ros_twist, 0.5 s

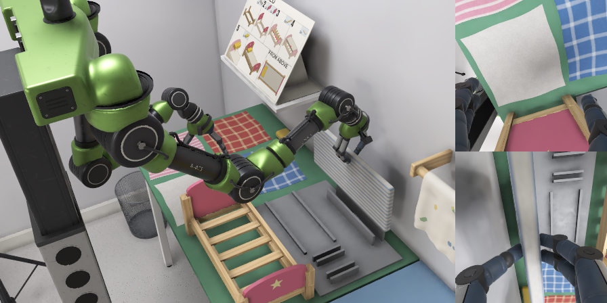R 738 -105 286, 1 6 -100, -100 -1 -1, 15, tips 0 -16 144, 12 16 146, -12 16 145. L 394 261 187, 0 0 -100, 90 -43 0, 126, tips 0 75 145, 12 -74 147, -12 -74 147. Base. Camera -46 -1121 1292, 28 74 -61, 91 -41 -8

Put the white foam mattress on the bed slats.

right_twist: {linear: {x: -0.143, y: 0.003, z: 0.068}, angular: {x: 0.00, y: 0.05, z: 0.00}}
right_gripper: {position: 0.000}
right_thumb: {thumb_x: 0.000, thumb_y: -0.002, thumb_z: 0.002}
right_index: {index_x: 0.000, index_y: 0.000, index_z: 0.000}
right_middle: {middle_x: 0.000, middle_y: 0.000, middle_z: 0.000}
left_twist: {linear: {x: 0.000, y: 0.000, z: 0.000}, angular: {x: 0.00, y: 0.00, z: 0.00}}
left_gripper: {position: 0.126}
left_thumb: {thumb_x: 0.000, thumb_y: 0.000, thumb_z: 0.000}
left_index: {index_x: 0.000, index_y: 0.000, index_z: 0.000}
left_middle: {middle_x: 0.000, middle_y: 0.000, middle_z: 0.000}
cmd_vel: {linear: {x: 0.000, y: 0.000}, angular: {z: 0.000}}
